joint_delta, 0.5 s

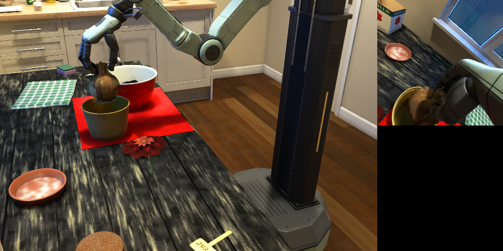R joints -3 38 98 0 -99 0, 747 49 252, 0 0 -100, 100 4 0, 40, tips 20 26 148, 28 86 150, 5 84 150, -16 79 145. Torso joints 608. Camera 869 1234 621, -30 -84 -45, -94 34 0

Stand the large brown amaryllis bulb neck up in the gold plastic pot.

R501456474500571500486t504535489i499478494m501488496r500500500
